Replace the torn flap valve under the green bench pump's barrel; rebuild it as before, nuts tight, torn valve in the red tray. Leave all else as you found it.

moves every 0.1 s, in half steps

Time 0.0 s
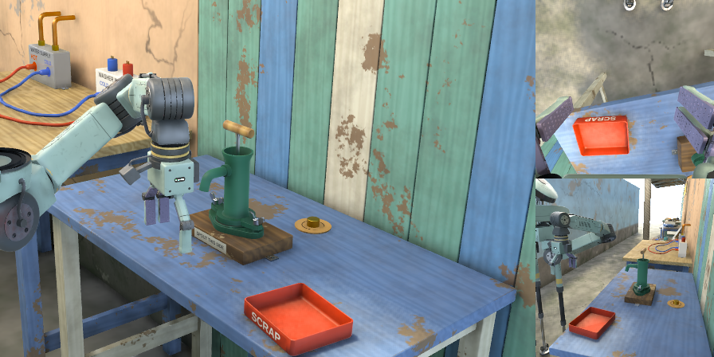C520 R463634533500600500452500587120e428596613

hold
R500494500
R500480500e500482500
R500466500e500466500
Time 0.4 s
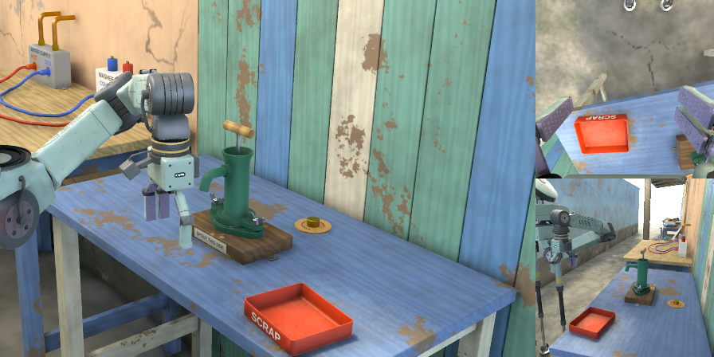C520 R463631533500600500452500587120e428595613

R500462500e500460500
R500470500e500466500
R500482500e500478500
hold
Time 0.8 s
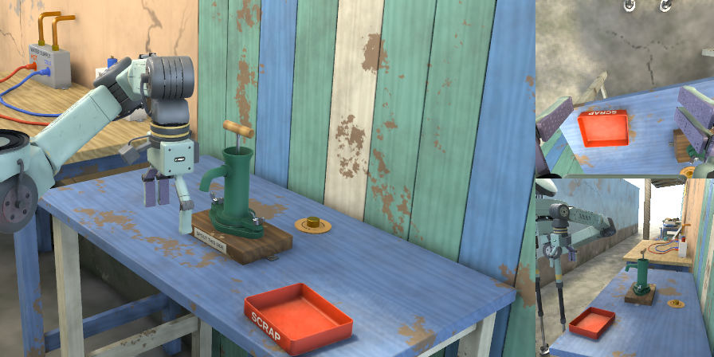C520 R462625533500600500452500587120e428587613

hold
hold
hold
B500499500
B502496503
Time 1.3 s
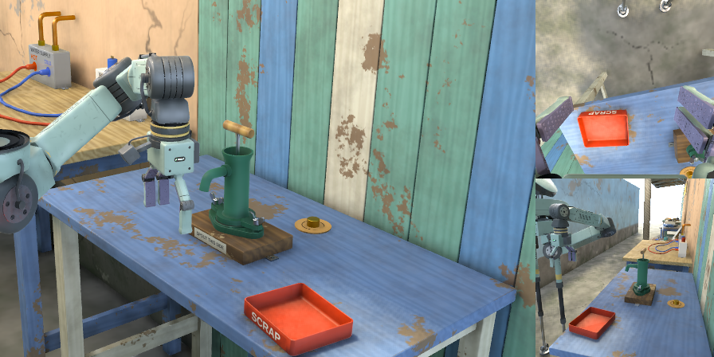C520 R463625533500600500451500587120e428587613

B505490506
B508483510
B511477514
B514471517
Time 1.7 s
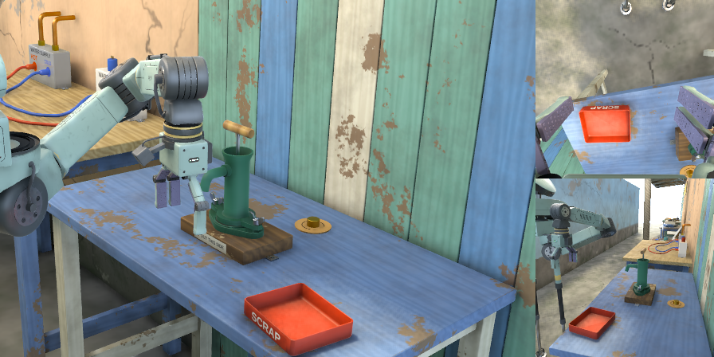C520 R469625532500600500448500586120e431587611

B516467519
B517464521
B518462523
B520460525
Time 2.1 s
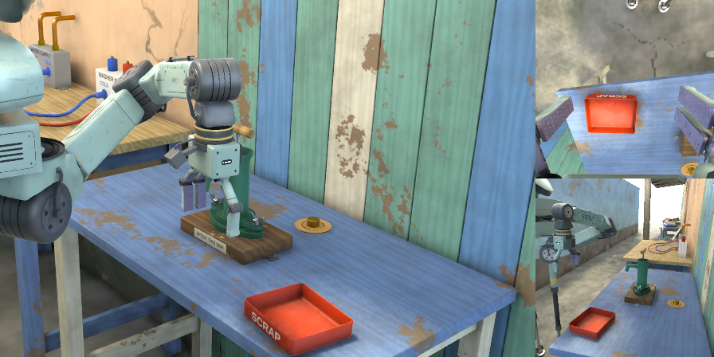C520 R483625531500600500443500582120e439588608

B520460524
B519461523
B517464522
B516468520
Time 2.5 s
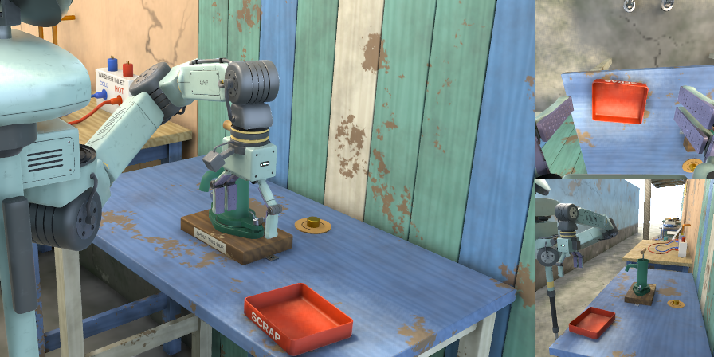C520 R497625531500600500437500578120e448588604

B514471518
B512475515
B509481511
B506487507
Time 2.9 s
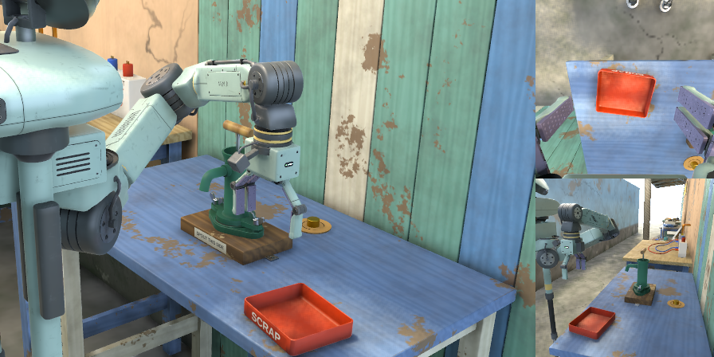C520 R505625531500600500434500575120e454587602

B503494504
hold
hold
hold
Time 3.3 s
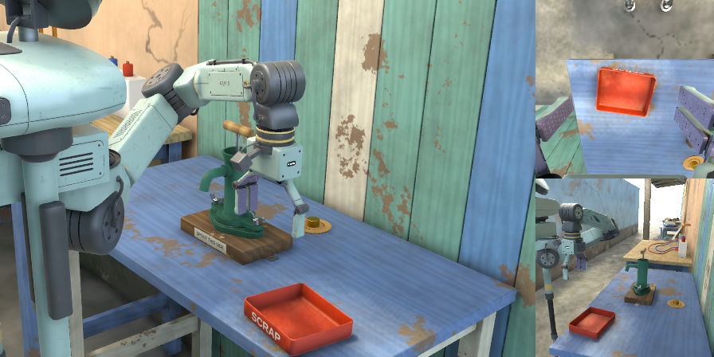C520 R506625532500600500434500575120e454587602

hold
hold
R499500503500498500460
R501502513503492498460
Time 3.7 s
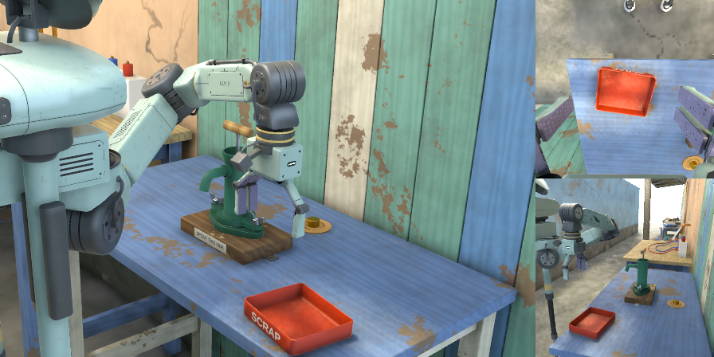C520 R506625532500600500433500574118e454587602

R501504530507484496460
R503508556509472492460
R504512581514458489460
R503516596517450490460
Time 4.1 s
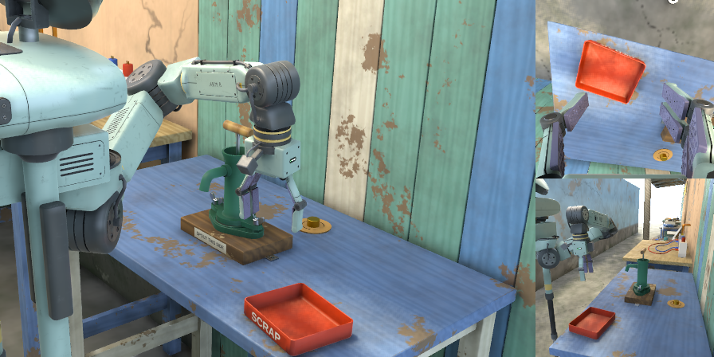C520 R506628546505599510416499555086e445586604

R505516599515448491462
R506516604512444493500
R503516603507444496500
R504516600503446498500e456496501
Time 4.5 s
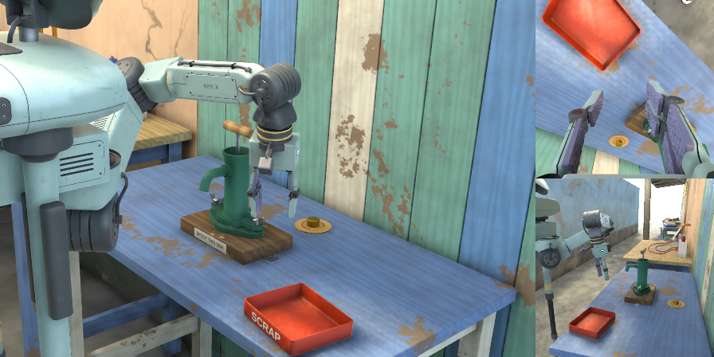C520 R507631568503598518401500516053e432586606

R504516600502446499500
R504514600500446500500
R505514599500446500500
R505516599502446499500
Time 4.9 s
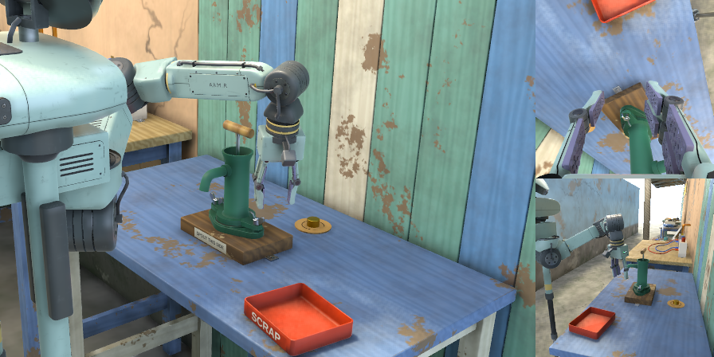C520 R508635591495598518403500475053e426587606

R503518598502446499500
R496526591502446499500e494504501
R489538583501446502500e492506502
R480548572500450500500e487514505
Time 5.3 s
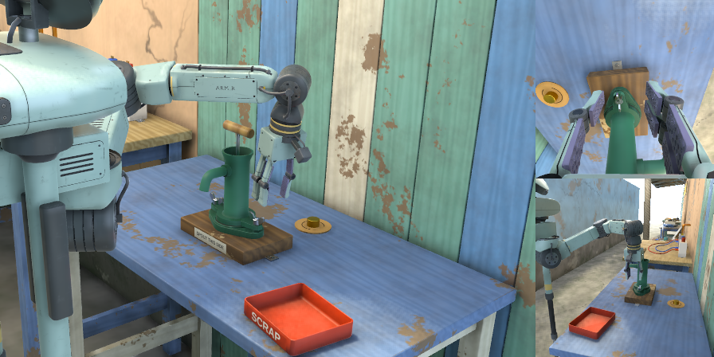C520 R507642610487598514422499438053e425588607

R475554559502454499500
R477542539502466499500
R485528525502478499500
R494512510
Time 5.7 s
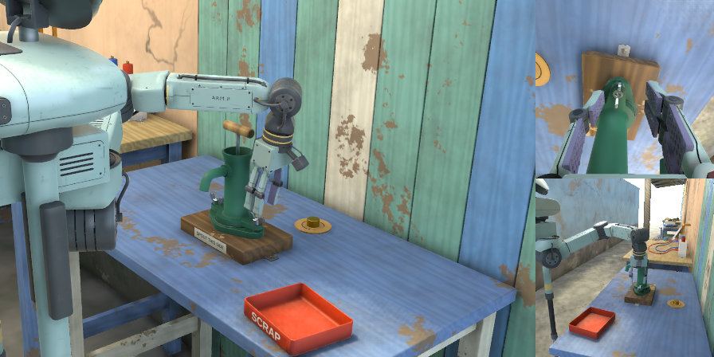C520 R502650618485598512438500422053e421592608

R498504501500498500500
hold
hold
R495514508507502508500
R488530519513502513500
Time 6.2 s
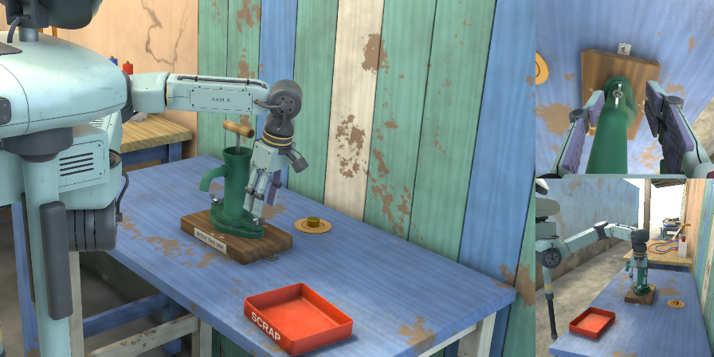C520 R502651619483598514438500422053e422592609

R478544525511500507500
R467548527507500500500
R460534519505500497500e455508499
R459518506504500495500e449498493
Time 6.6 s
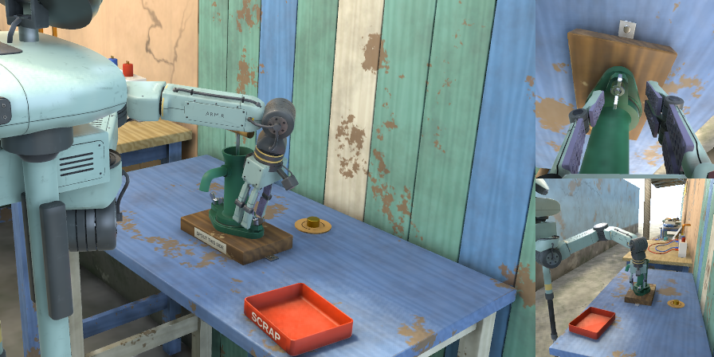C520 R495660624481596520438504422053e417595609

R462506490502500496500
R466502478
R470500462502500499500
R478500443503500498500
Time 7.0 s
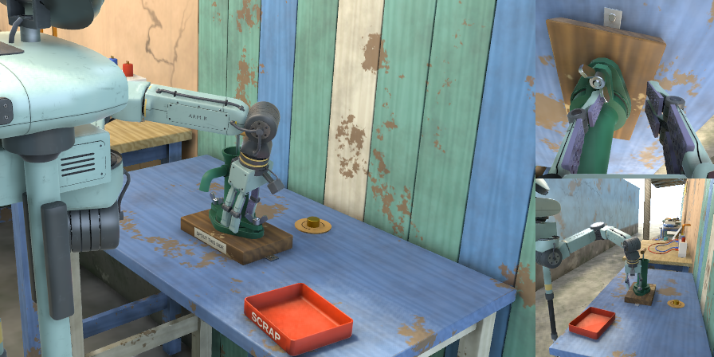C520 R489661620483596522437507422053e409594607

R522500443
R568500457e572494511
R580500506e579498511
R562498554e555508509
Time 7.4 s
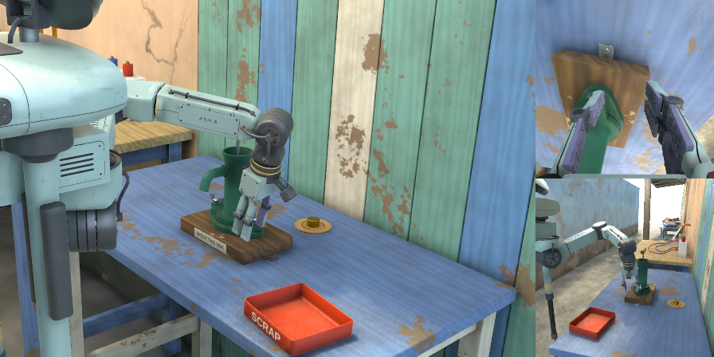C520 R498661613484596523438508422052e419593608

R505500571499500498500e498510504
R449500558e443502494
R429498521
R439498483
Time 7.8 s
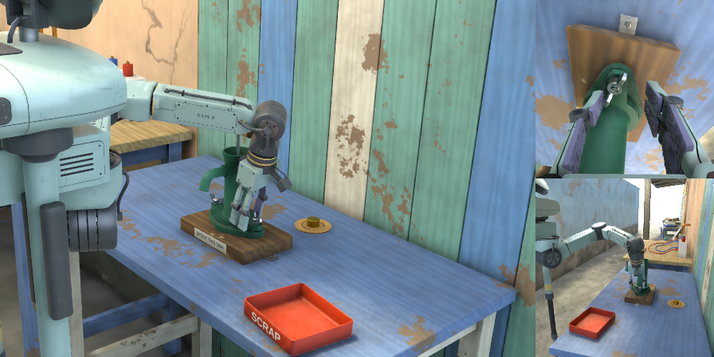C520 R493661624485596523438508422053e412594608

R461500458
R482500446
R527500444e533490504
R568500457e574492512
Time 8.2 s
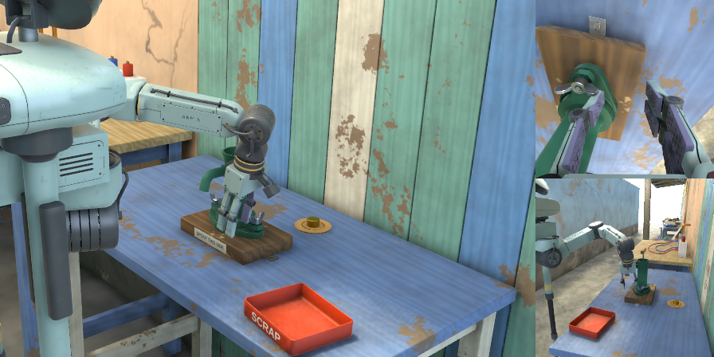C520 R490661614485596523438509422053e409593607

R579500504e580502513
R561500555e557512510
R505500571e498512504
R449500558e446504495
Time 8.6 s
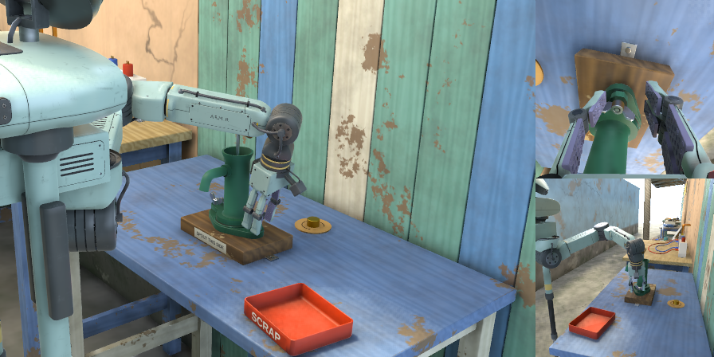C520 R500661621484596522438508422052e420594609

R431498520e430494488
R441498484
R461500458
R482500446
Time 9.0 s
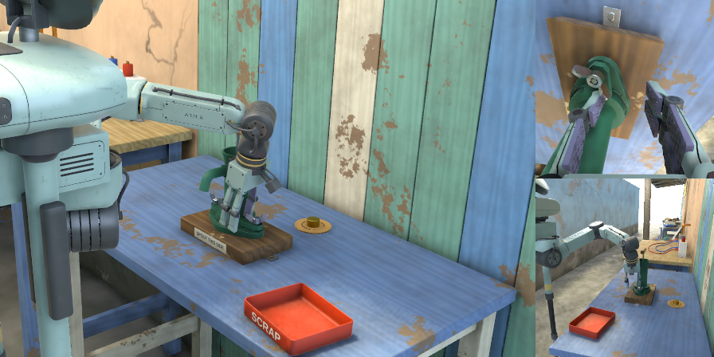C520 R488660620485596523438509422053e407593607

R527500444
R568500457
R577500505e577500512
R562500554e556504508
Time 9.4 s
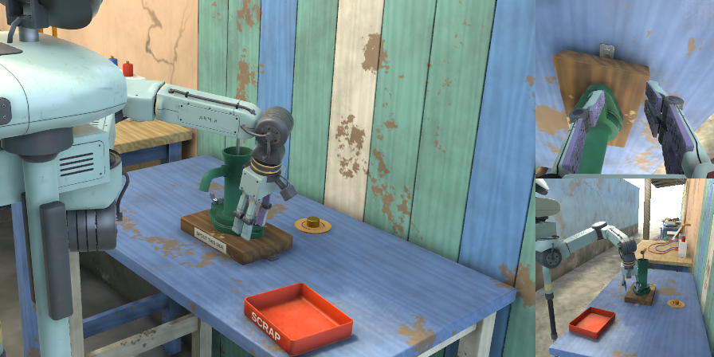C520 R499660613484596523438508422052e419593608

R503498571e497508502
R450500560e446506495
R430498523e428498489
R439498483e441492486
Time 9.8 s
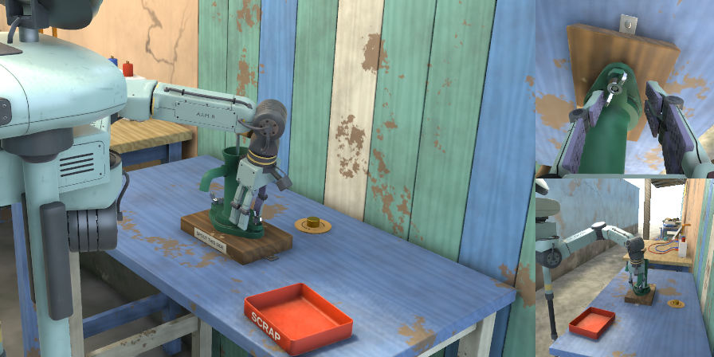C520 R493660624485596522438508422053e412594608

R462500455e463490489
R483500445e487490494
R527500444e531494505
R566500458e573498513
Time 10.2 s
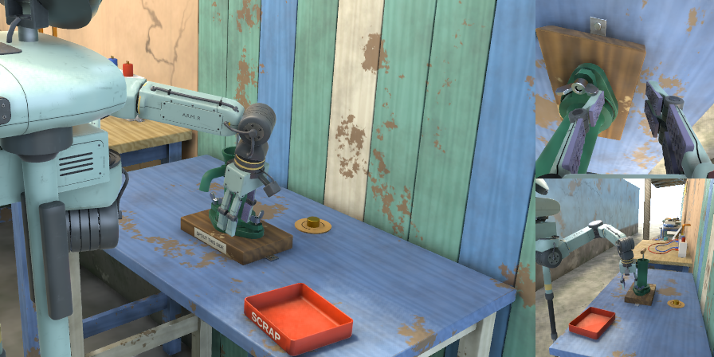C520 R488660615485596523438509422053e410592607

R579500507496500505500e585504514
R565498554492500507500
R523496558492500507500
R481496539494500506500
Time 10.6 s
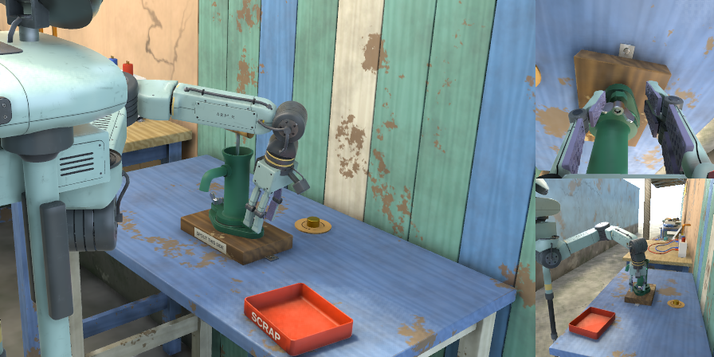C520 R502660620480596518438502422052e424594609

R469496523498500504500
R473498514
R485500506
hold
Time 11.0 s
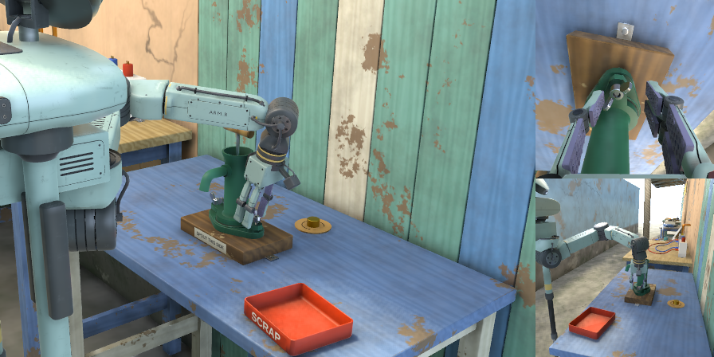C520 R497659623478596517438500422053e420594609

hold
R509502504494520494491
R518502508488538488481e479518503
R515502505489538490500e482512501
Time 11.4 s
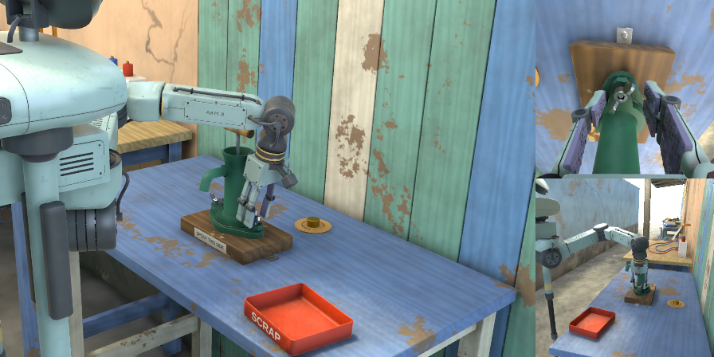C520 R499660624485598516427500431046e418596609

R505500501495526496460
R500500500500514500462
hold
hold
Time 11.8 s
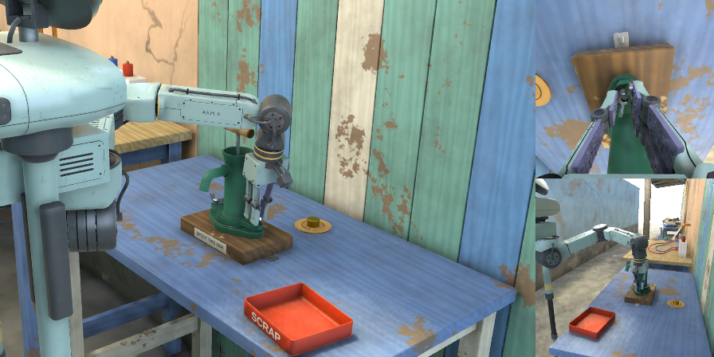C520 R499660624489598516419500442016e416597609

hold
hold
R500500500500496500500
R500500500500480500500
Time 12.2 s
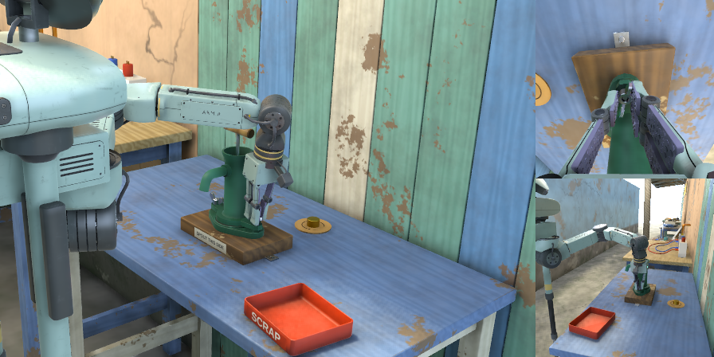C520 R499660624488598516420500441016e416597609

R500498500500462500500
R500496500500454500500
R500496500500456500500
R500494500500456500500e512488497
